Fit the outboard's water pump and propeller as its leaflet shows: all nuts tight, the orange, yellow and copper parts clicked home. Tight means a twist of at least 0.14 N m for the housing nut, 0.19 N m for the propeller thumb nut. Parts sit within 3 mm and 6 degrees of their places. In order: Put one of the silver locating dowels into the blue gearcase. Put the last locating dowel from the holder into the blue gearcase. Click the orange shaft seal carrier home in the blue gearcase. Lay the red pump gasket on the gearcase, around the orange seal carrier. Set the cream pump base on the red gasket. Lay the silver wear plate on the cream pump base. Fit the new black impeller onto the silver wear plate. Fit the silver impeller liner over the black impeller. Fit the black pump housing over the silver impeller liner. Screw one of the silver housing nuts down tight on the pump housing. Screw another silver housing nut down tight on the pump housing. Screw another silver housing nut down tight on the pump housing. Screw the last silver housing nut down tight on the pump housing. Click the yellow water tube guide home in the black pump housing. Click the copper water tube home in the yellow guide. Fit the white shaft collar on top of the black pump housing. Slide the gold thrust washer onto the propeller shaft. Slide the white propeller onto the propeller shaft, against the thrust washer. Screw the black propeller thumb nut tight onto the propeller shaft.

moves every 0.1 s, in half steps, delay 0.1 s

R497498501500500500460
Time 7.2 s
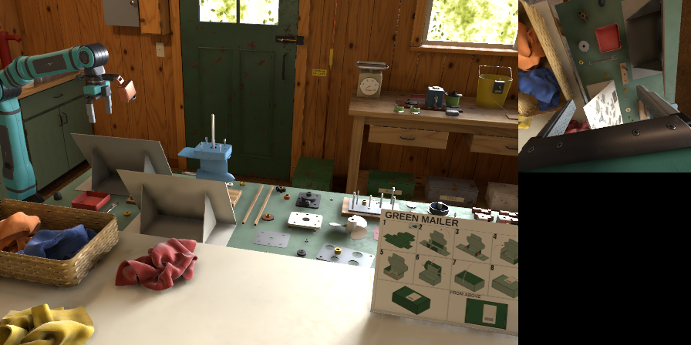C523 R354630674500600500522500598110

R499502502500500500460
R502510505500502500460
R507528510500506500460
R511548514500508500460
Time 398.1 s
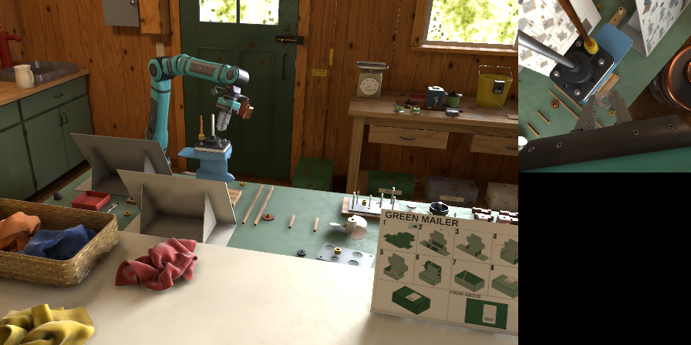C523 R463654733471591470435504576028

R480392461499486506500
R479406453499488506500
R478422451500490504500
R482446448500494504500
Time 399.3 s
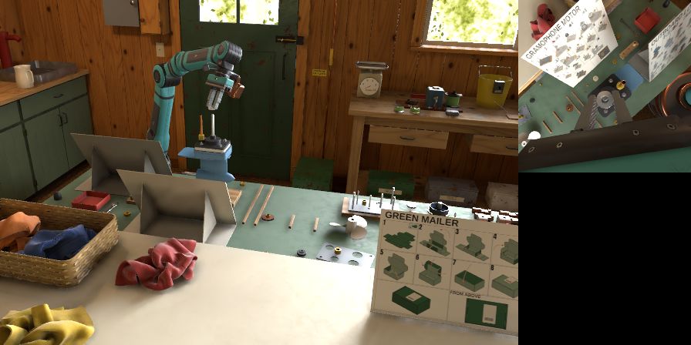C523 R456630713470590468427500568028

R499506502
hold
R499500502
hold
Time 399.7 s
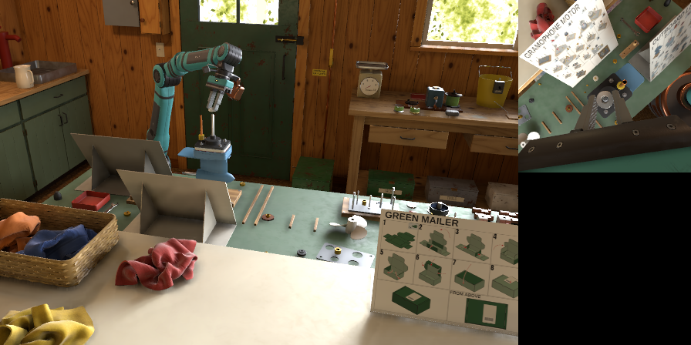C523 R456632713470590468427500568028

hold
hold
R498504504
R499512502
R499518502
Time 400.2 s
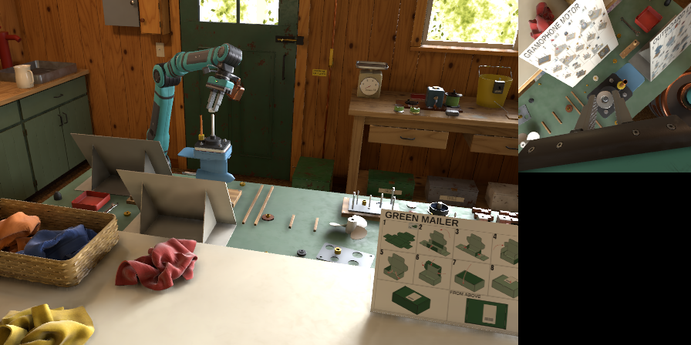C523 R457633713470590468427500568028

R499518502
R498520504
R498524504
R498536504501498498500
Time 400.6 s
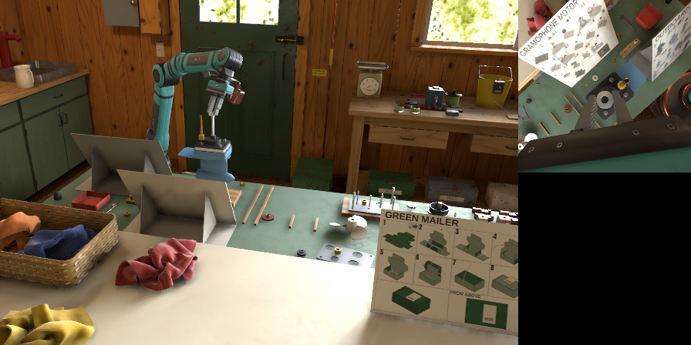C523 R457637713470590468427500568028

R498550504
R499562502
R499566502
R498560504
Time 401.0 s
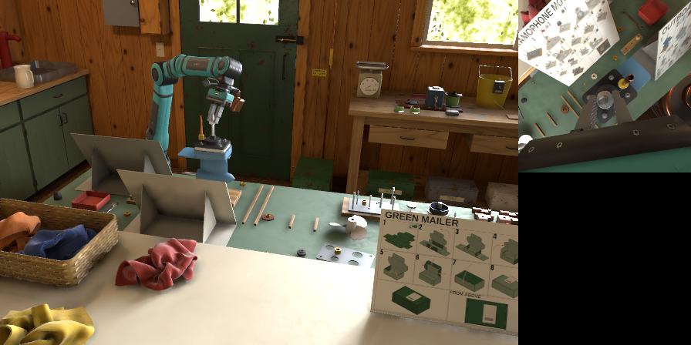C523 R457649713470590468426500568028

R498548504
R498534504
R498526504
R497516503
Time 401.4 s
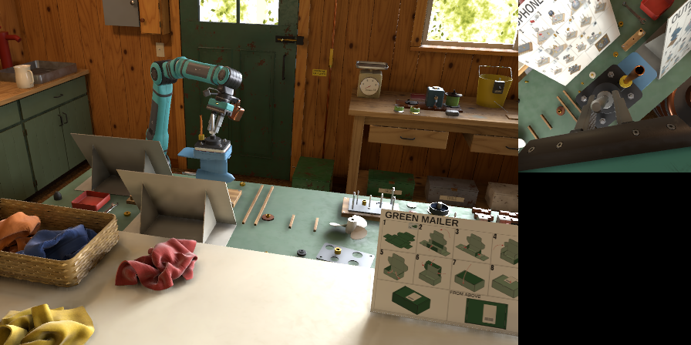C523 R457657713470590468426500568028

R499512502
R499506502
hold
hold
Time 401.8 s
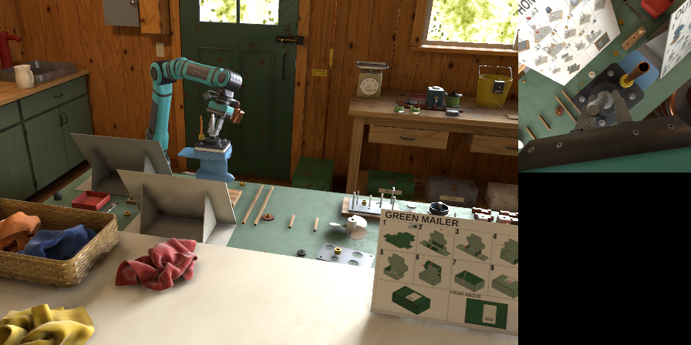C523 R457659713470590468426500568028

R499498502498500499512
hold
hold
R497498503
R497492503
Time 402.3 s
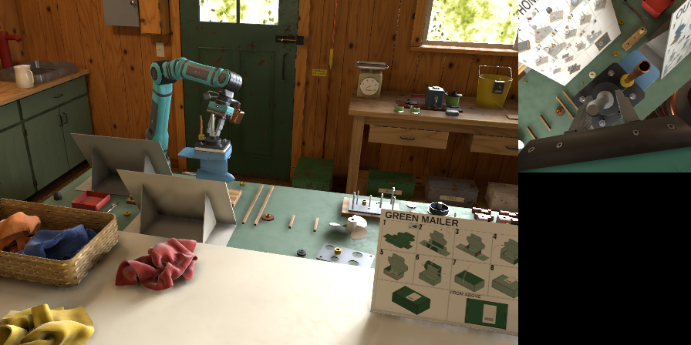C523 R457659713471590467426501568040

R498482504
R503466508
R511454518
R519454526
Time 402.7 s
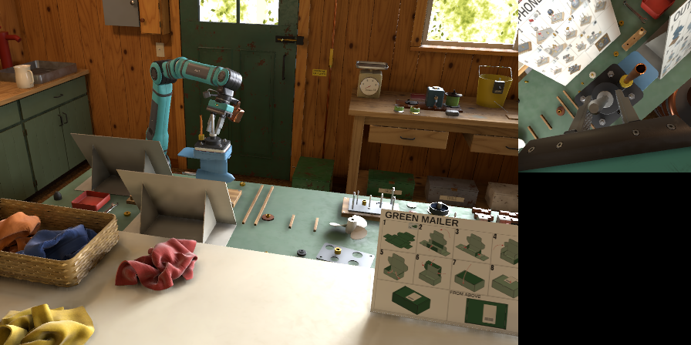C523 R457655714471590467426501568040

R524464530
R521476527
R516484523
R509490515
